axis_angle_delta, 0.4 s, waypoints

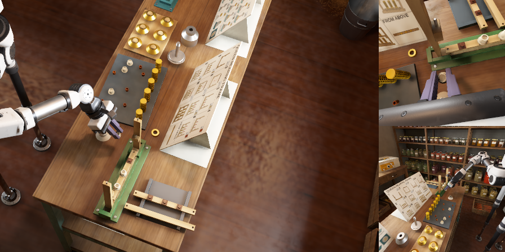R 680 -30 900, 57 -1 -82, -1 -100 0, 18. Base. Camera 1015 -739 2404, -6 49 -87, 94 32 12

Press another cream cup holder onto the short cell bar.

position: 3.3 -5.8 0.7; rotation: -0.61 -0.73 -0.30 0.2; gripper: 0.9
base: 0.0 0.0 0.0
